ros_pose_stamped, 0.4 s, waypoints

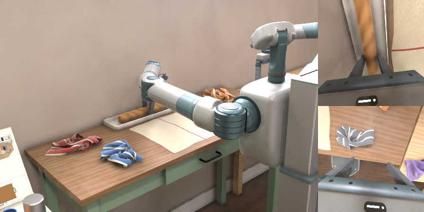R 405 -447 1027, 0 0 -100, 0 -100 0, 128. L 834 19 889, 26 0 -97, -97 1 -26, 46. Base. Camera -718 1181 1622, 73 -59 -34, -64 -77 -4
right_pose: {position: {x: 0.4049, y: -0.4467, z: 1.0272}, orientation: {x: -1.000, y: 0.000, z: 0.001, w: 0.001}}
right_gripper: {position: 0.1280}
left_pose: {position: {x: 0.8345, y: 0.0192, z: 0.8890}, orientation: {x: -0.698, y: 0.704, z: -0.092, w: 0.094}}
left_gripper: {position: 0.0458}
base: {forward: 0.0000, left: 0.0000, turn_left: 0.000}

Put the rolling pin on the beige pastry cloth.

right_pose: {position: {x: 0.4043, y: -0.4469, z: 1.0277}, orientation: {x: -1.000, y: 0.000, z: 0.001, w: 0.001}}
left_pose: {position: {x: 0.8024, y: 0.0185, z: 0.9401}, orientation: {x: -0.700, y: 0.702, z: -0.089, w: 0.091}}
left_gripper: {position: 0.0210}
base: {forward: 0.0000, left: 0.0001, turn_left: 0.000}
